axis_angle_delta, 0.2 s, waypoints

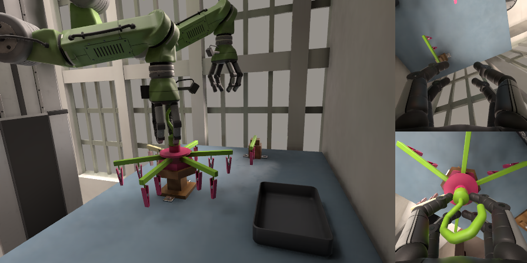R 449 135 148, 0 0 -100, 80 -60 0, 28, tips 19 -21 146, 18 22 146, -18 8 142, -18 -8 142. L 431 477 258, 0 0 -100, -98 17 0, 45, tips 18 31 147, 18 -30 146, -18 -30 146, -18 30 146. Base. Camera 837 -264 283, -57 79 -21, 81 58 -5

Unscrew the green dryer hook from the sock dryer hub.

right position: -0.6 0.7 0.0; rotation: 0.00 0.00 -1.00 29.0; gripper: 3.6; thumb: 0.0 -0.6 0.0; index: 0.0 0.5 0.0; middle: 0.0 0.9 0.1; ring: 0.0 -0.9 0.1
left position: 0.0 0.0 0.0; gripper: 4.5; thumb: 0.0 0.0 0.0; index: 0.0 0.0 0.0; middle: 0.0 0.0 0.0; ring: 0.0 0.0 0.0
base: 0.0 0.0 0.0
